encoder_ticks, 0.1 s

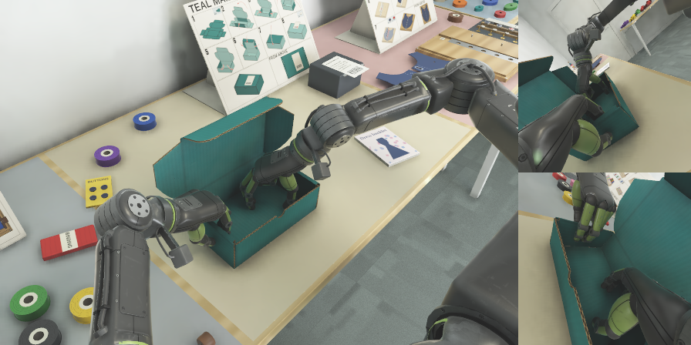R joints 95 28 -97 102 70 -53 40, 498 5 17, 1 1 -100, 74 67 1, 56, tips 14 13 123, 23 84 126, 6 84 125, -10 41 64, -21 39 58. L joints 66 51 -58 90 119 -71 -59, 481 160 42, 4 -29 -96, -2 96 -29, 6, tips 13 -36 123, 23 -55 125, 5 -57 124, -10 -45 58, -22 -41 51. Torso joints 236. Base. Camera 26 482 669, 56 -52 -65, -67 -74 2
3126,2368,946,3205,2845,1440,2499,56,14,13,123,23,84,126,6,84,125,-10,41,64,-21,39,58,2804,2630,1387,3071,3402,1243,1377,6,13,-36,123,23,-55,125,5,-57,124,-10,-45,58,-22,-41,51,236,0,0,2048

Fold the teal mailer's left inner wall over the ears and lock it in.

3109,2368,934,3203,2831,1447,2504,56,15,12,125,23,82,125,6,82,126,-10,41,64,-21,39,58,2796,2622,1367,3063,3380,1243,1389,0,16,-51,117,22,-47,122,5,-52,121,-10,-43,56,-21,-41,51,234,0,0,2048
